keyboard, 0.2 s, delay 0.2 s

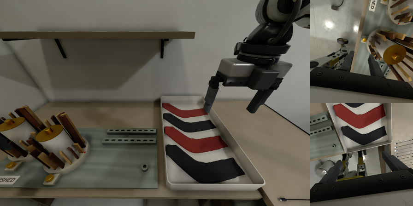R 203 172 221, 0 100 0, 100 0 -2, 110. L -443 284 150, -1 100 1, 1 -1 100, 40. Base. Camera 547, 0 58 82, 100 0 0

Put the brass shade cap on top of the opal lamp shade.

-
